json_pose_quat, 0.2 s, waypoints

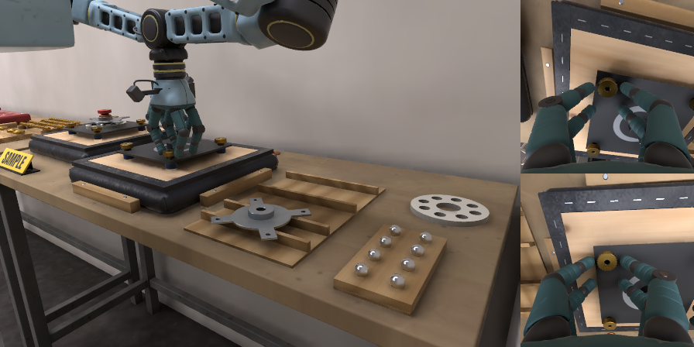R 297 -98 88, 0 0 -100, 4 100 0, 33, tips 18 -24 131, 19 25 131, -19 24 131, -19 -24 131. L 406 43 87, 0 0 -100, 18 -98 0, 33, tips 19 25 131, 19 -25 131, -19 -24 131, -19 24 131. Base. Camera -182 -669 255, 76 58 -30, 60 -80 -3
{"right": {"position": [0.297, -0.098, 0.088], "rotation": [0.001, -0.020, -1.000, -0.001], "gripper": 0.033, "thumb": [0.018, -0.024, 0.131], "index": [0.019, 0.025, 0.131], "middle": [-0.019, 0.024, 0.131], "ring": [-0.019, -0.024, 0.131]}, "left": {"position": [0.406, 0.043, 0.087], "rotation": [0.001, -0.996, -0.089, -0.001], "gripper": 0.033, "thumb": [0.019, 0.025, 0.131], "index": [0.019, -0.025, 0.131], "middle": [-0.019, -0.024, 0.131], "ring": [-0.019, 0.024, 0.131]}, "base": [0.000, 0.000, 0.000]}

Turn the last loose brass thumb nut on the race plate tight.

{"right": {"position": [0.295, -0.088, 0.088], "rotation": [-0.003, 0.257, -0.967, -0.001], "middle": [-0.019, 0.024, 0.130]}, "left": {"position": [0.411, 0.034, 0.088], "rotation": [0.001, -0.927, -0.376, 0.000], "index": [0.019, -0.024, 0.131]}}
